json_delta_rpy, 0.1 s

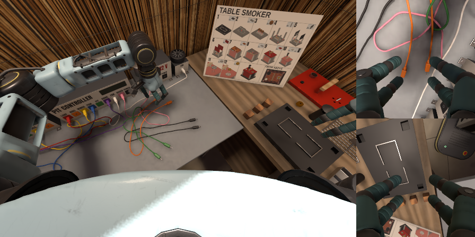R 261 -423 213, 0 0 -100, -30 96 0, 40, tips 18 -28 131, 19 28 131, -19 28 131, -19 -29 131. L 454 98 87, 0 0 -100, 64 77 1, 40, tips 18 28 131, 19 -29 131, -19 -28 131, -19 28 131. Base. Head 0 63. Camera 117 -3 543, 45 0 -89, 0 -100 0

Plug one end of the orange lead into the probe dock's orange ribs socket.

{"left": {"grip": 0.37}, "base": {"forward": 1.0, "left": -2.5, "turn_left": -1.2}}
